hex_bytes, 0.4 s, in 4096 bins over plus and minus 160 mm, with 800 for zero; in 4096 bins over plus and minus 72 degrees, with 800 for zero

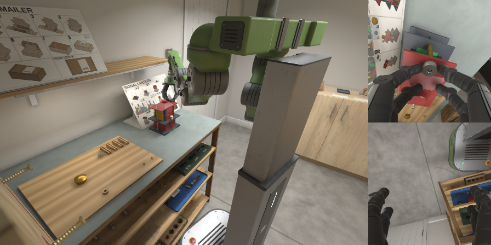R 528 546 1097, 0 100 0, -76 0 -65, 126, tips 18 -74 147, 18 74 147, -18 74 147, -18 -74 147. L -77 447 1133, -9 96 -28, 95 0 -31, 22, tips 19 19 147, 18 -20 147, -18 -19 146, -18 18 146. Base. Camera 635, 1 48 88, 100 -3 0

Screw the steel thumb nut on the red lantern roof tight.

8008008008008008000008008008008008008008008008008008008008097D78058707FE946F588007AA7DF8008817D080087D7D98007767CD800800800
